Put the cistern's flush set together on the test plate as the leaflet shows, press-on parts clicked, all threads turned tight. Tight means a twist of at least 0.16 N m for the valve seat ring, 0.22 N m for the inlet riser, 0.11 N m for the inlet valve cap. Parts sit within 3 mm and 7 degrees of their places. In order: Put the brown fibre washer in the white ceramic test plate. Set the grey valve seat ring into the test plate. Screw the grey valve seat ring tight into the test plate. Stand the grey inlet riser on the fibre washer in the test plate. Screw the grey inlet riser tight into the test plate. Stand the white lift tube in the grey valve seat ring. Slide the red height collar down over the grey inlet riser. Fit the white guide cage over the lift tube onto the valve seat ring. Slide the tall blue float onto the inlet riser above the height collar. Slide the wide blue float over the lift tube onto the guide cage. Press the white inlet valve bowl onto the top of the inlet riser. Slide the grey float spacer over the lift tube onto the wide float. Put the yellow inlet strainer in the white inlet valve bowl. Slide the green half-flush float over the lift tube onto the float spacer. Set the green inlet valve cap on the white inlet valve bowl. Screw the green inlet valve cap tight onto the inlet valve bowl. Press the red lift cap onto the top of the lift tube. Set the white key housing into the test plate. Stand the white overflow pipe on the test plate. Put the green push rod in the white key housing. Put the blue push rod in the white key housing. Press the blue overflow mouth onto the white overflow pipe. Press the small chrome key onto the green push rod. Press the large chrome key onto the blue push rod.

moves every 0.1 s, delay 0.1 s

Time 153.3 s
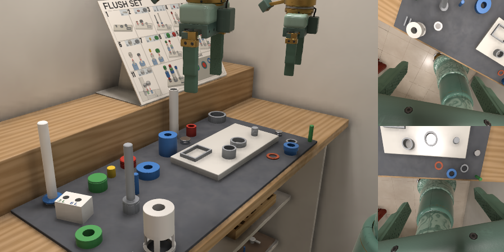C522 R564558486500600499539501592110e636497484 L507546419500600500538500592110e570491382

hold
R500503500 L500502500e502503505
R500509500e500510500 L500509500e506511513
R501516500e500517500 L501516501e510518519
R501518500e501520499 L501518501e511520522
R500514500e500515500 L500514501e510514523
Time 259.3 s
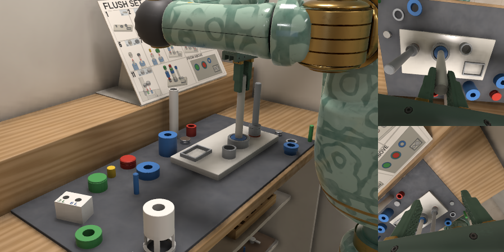C522 R546548562500600499591500542068e618492549 L536574497499600500426499432019e487525444

hold
L500500499
hold
hold
hold
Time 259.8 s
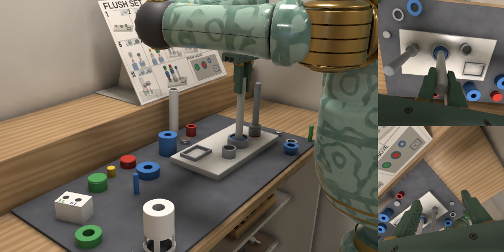C522 R546548562500600499591500542068e618492549 L536575497499600500426499432019e487526444

hold
L500500499
hold
hold
hold
L500500499500500500511
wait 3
R501498500500501500500 L501494500
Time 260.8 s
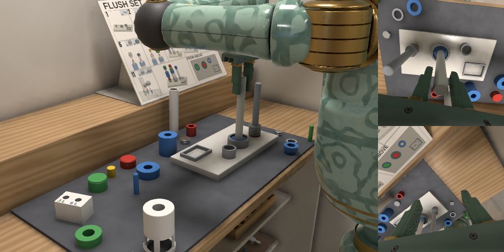C522 R546548562500600499591500542068e618492549 L536575497499600500426500432030e486526444

R501494500500502500500 L501485500
R500493500500506500500 L501477500
R500494499500512500500 L501471500e501481501
R501498499500517500500e500500500 L499477501500496500500
R501500499500519500500 L497490503500488500500
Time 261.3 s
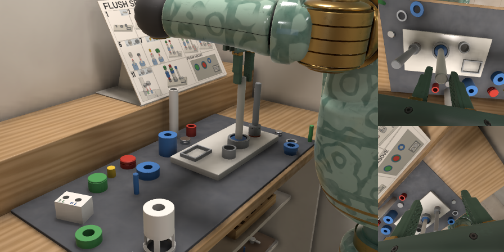C522 R546546562500600499594500534068e617490548 L536567497499600500426499433030e487520444

R501502500500518500500e501503502 L495502504499483500500
R501501500500518500500e501503502 L494506505500481500500
R501502500500518500500 L494507504500480500503
R501502500500519500500 L494506504500480500500
R501501499500518500500e501501501 L495506505500481500500
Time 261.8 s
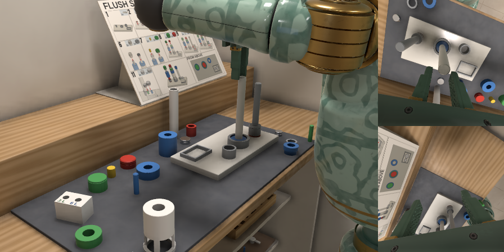C522 R547547563500600499600500501068e618491549 L534567499499600500448499414033e487517444

R501501499500518500500 L495506505500481500500
R501502500500518500500e501505503 L495507505500480500500
R500502500500516500500 L494507504500480500500
R501502499500512500500 L494507504501480500500
L494506504501481500500
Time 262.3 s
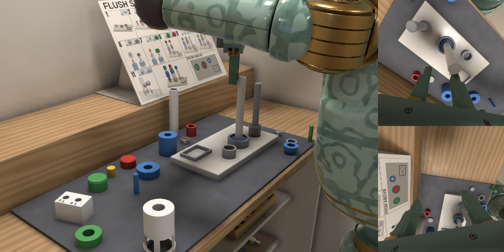C522 R547548562500600499595499469068e618492549 L531570502499600499481499402033e487516444

L495506505500481500500
R500499500 L495506505500481500500
L495507505500480500500
L494507504500480500500
L494506504500480501503
